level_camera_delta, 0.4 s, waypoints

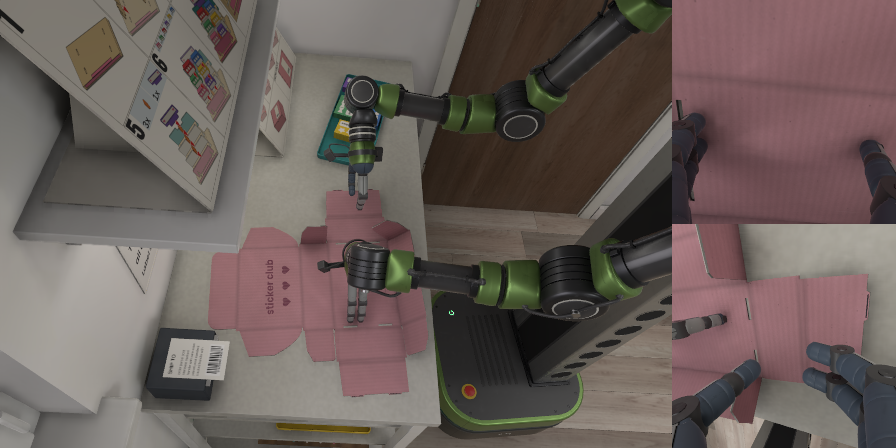R 115 935 701, 2 95 -30, -8 30 95, 37, tips 0 -29 145, 12 27 147, -12 23 145. L 104 1007 498, -1 100 -1, -8 1 100, 126, tips 0 75 145, 12 -74 147, -12 -74 147. Base. Camera 1823, 6 83 55, 100 -7 0

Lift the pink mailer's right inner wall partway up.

R497491514499500500502t500500500i500500500m500504501 L503516498497500499491t500493503i500505502m500508503 B500500500
